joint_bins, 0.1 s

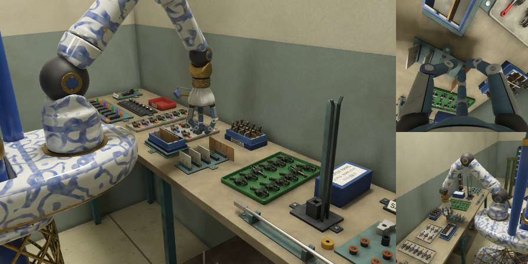R joints 0 38 9 108 -9 35 15, 497 58 86, -2 0 -100, 100 -1 -2, 18, tips 0 -18 147, 15 8 147, -14 8 146. Torso joints 523. Base. Camera -178 -898 539, 53 77 -37, 81 -58 -4

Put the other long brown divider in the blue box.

135 131 128 122 127 131 121 34 128 128 128 128 128 128 128 128 128 128 128 128 128
